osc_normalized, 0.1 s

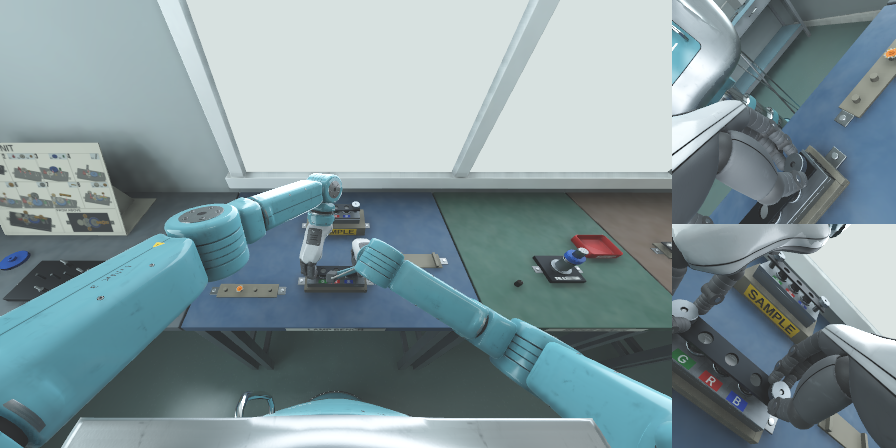R 437 -61 72, 0 1 -100, 100 -1 0, 15, tips 10 32 123, 24 59 125, 6 65 126. L 440 62 72, 0 -1 -100, 98 -19 0, 15, tips 18 -30 124, 24 -64 125, 7 -58 123. Base. Head 0 48. Camera 118 0 607, 67 0 -74, 0 -100 0

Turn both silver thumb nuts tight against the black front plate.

[0.003, 0.001, 0.000, 0.000, 0.003, -0.025, 0.99, 0.000, 0.000, 0.000, 0.000, 0.000, 0.000, 0.000, 0.000, 0.000, 0.000, 0.000, 0.000, 0.005, -0.011, -0.039, 0.99, 0.000, 0.000, 0.000, 0.000, 0.000, 0.000, 0.000, 0.000, 0.000, 0.000, 0.000, 0.000, 0.000, 0.000]
